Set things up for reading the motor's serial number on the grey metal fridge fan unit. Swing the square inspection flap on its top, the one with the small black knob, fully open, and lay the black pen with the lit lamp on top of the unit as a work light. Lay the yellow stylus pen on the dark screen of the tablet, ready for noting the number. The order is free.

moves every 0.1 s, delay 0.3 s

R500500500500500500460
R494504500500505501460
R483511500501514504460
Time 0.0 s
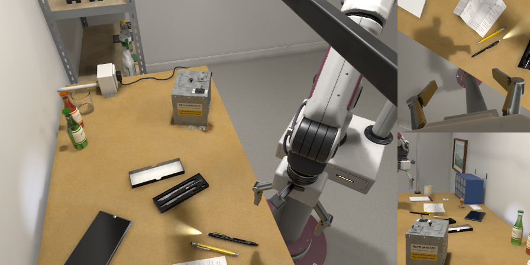C545 R551672344500600500416500554144

R473518499501523506500
R466523499501528508460
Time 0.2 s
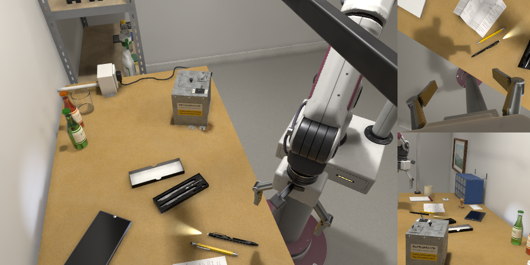C545 R551672344500600500416500554144

R464524499500530509460
R463525499499531510460
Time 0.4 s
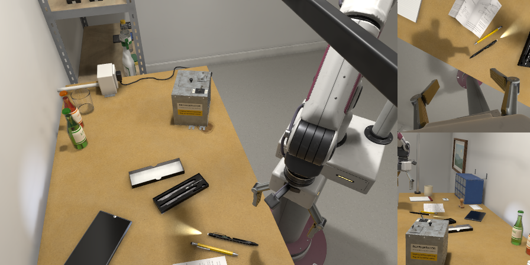C545 R548674344498600501421498561125

R462525499498532510460
R462525499497532510468
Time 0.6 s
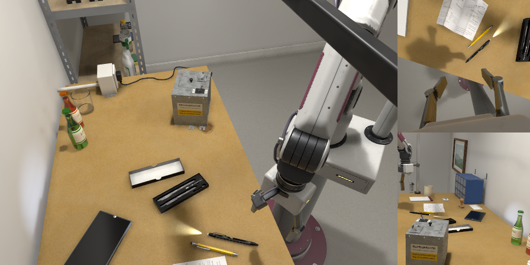C545 R542678344494600502433494574088

R462525499497532511500
R462525499496531511500
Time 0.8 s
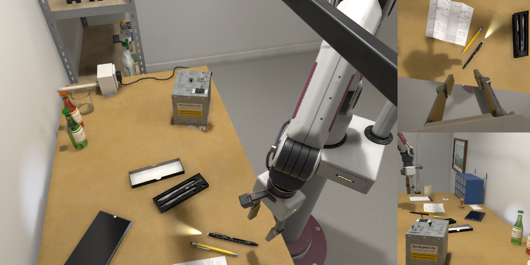C545 R537681344490599503444492582058

R462525499495531511500
R462525499494531511500
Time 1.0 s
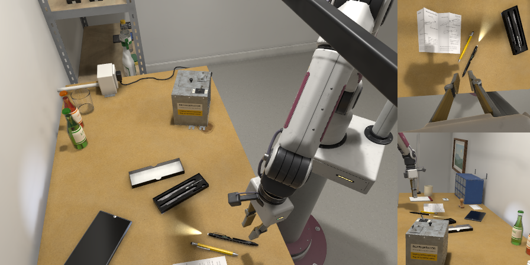C545 R529686344484599505466490593026

R464524499494530511500
R467523499494528511500
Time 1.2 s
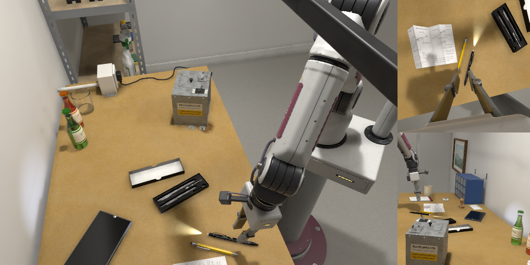C545 R522691344479598506484490598026

R475517499495521509500
R486510499
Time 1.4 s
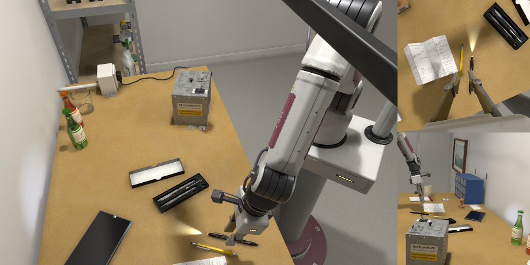C545 R516695343474596507503493600026

hold
hold
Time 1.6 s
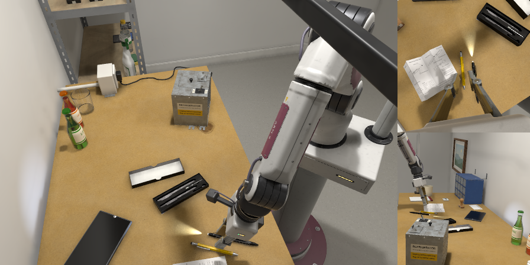C545 R510699343469595509520497598026

hold
R500502501500500500500
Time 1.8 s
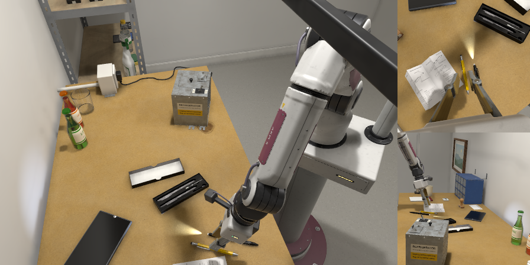C545 R508701343467594509526500597026

R500511500500501500500
R500521500
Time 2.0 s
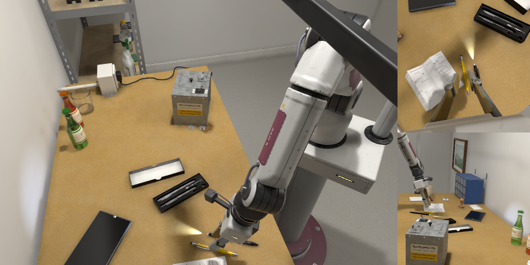C545 R508701343467594509526500597026

R500526499500502500500
R500525500
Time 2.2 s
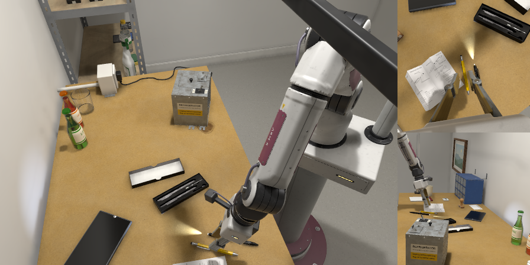C545 R508701343467594509526500597026

R500521500
R501517500
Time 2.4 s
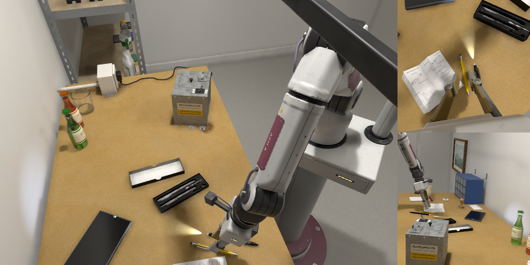C545 R508705343467594509527500596026

R501511500
hold
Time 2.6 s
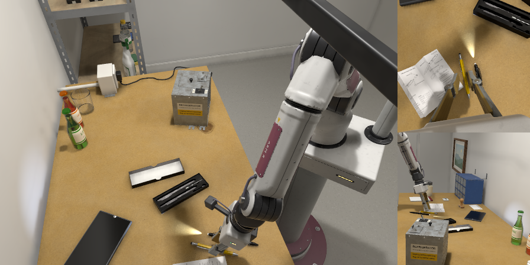C545 R508709343467594510528500596026

hold
R500501500
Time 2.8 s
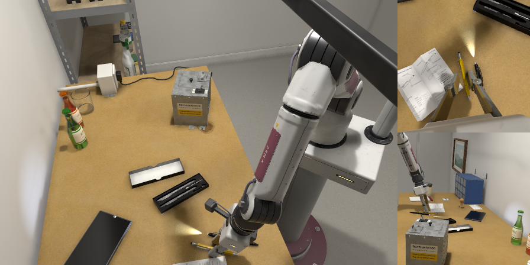C545 R508712343467594510528500596026

hold
hold
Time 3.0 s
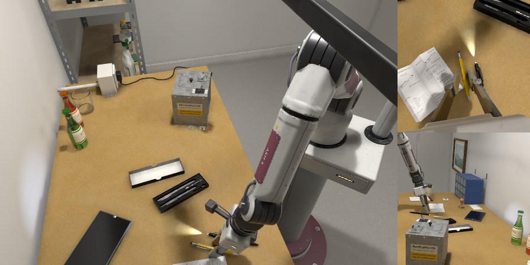C545 R508713343467594510528500596026

R500501500500500500481
hold
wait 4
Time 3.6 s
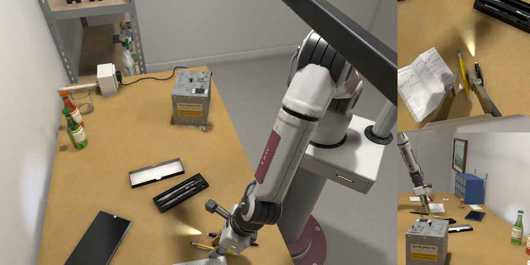C545 R508713343467594509528500596026

hold
hold
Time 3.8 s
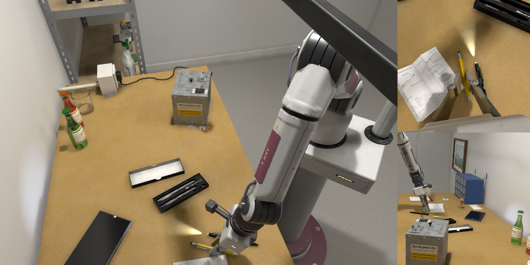C545 R508713343467594509528500596015

R499487500500499500500
R495474501500497499500
R482464501500491498500
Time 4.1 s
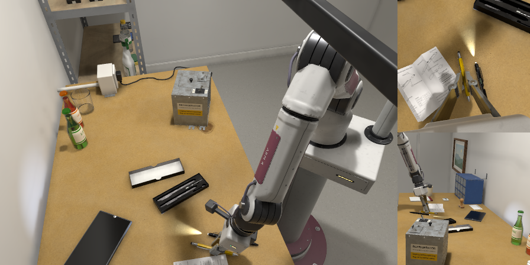C545 R508713343467594509528500596010

R468464503500485497500
R455470504500481497500
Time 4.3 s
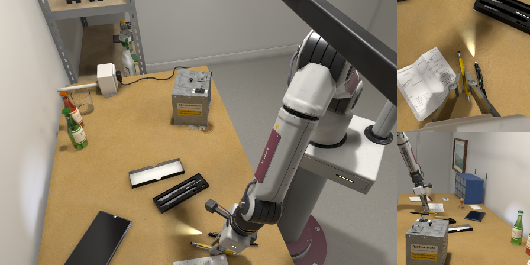C545 R508712343467594509528500596010

R447478504500479498500
R443485505500478499500
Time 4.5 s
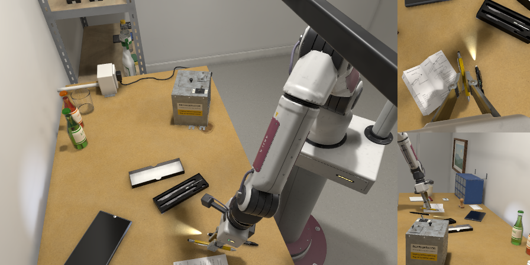C545 R505704343468594507522500598010

R441491505500477499500
R440494505500477500500
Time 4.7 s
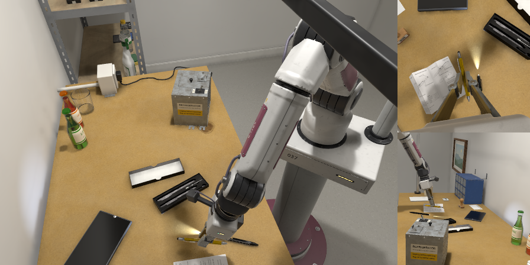C545 R499700344469595505514500599010

R438497505500477500500
R437499506500476501500
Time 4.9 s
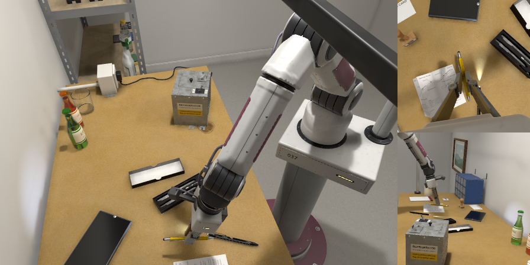C545 R487697344470595500498500600010

R436501506499476501500
R435503506499476502500
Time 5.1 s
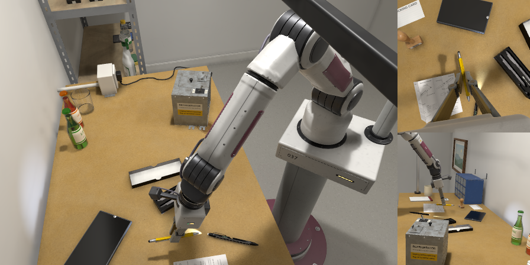C545 R479696345471596497488500599010

R434505506499475502500
R433506506499475503500
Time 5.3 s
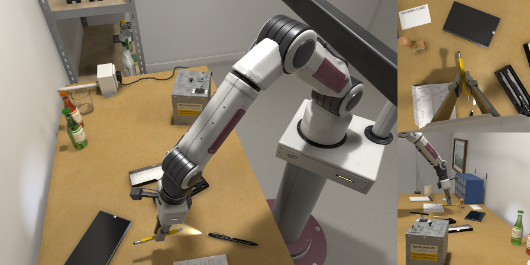C545 R466696346472596492471500596010

R437507505498476504500
R443508505498478504500
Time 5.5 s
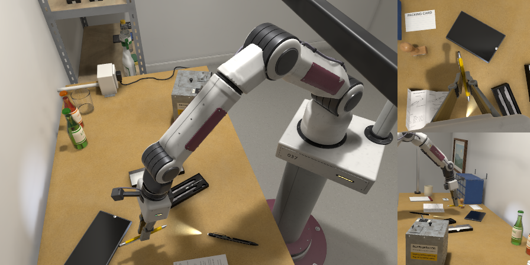C545 R458696347473596488461500592010

R449508504498481504500
R456509504499484504500
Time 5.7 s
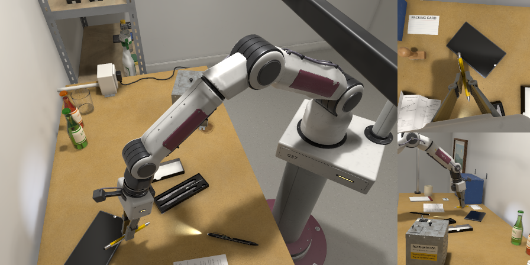C545 R443698348475595483445500583010

R464508503499487503500
R477506502499491502500
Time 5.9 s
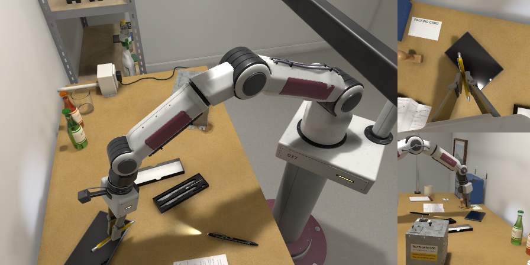C545 R434699349475595479434500576010

hold
hold
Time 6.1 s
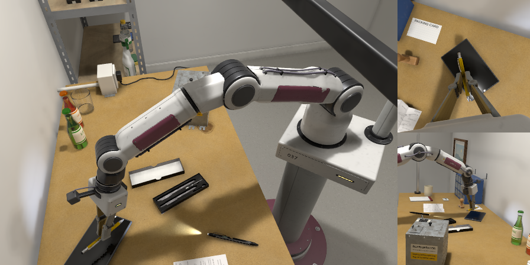C545 R426701349476594476428499569010

R499500500
hold
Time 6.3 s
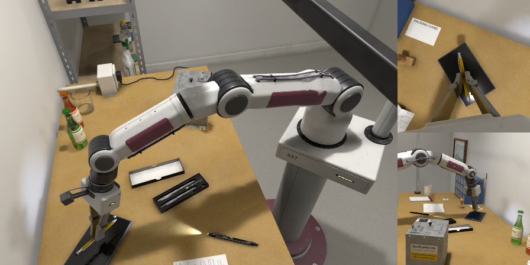C545 R422702350477594474424499565010

hold
R500501500
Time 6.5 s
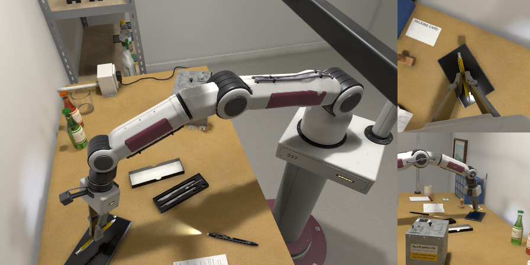C545 R422702350476594474424499565010

R500508500
R500516500500500499500
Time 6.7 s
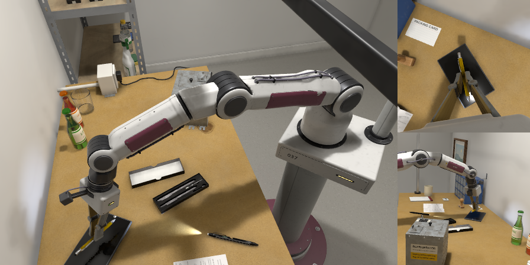C545 R422702350476593474424499565010

R501520500
R500519500
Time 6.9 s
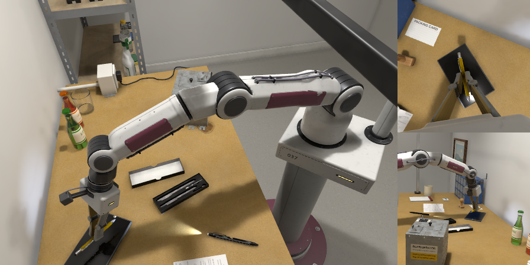C545 R422702350476594474424499565010

R500515500
R500512501501500500500
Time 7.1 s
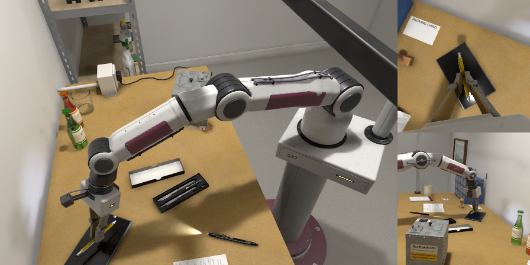C545 R422704350477594474424499565010

hold
hold
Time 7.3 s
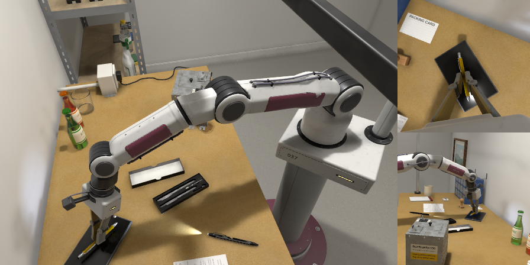C545 R422708350477594474424500565010

hold
R500500499500500500516
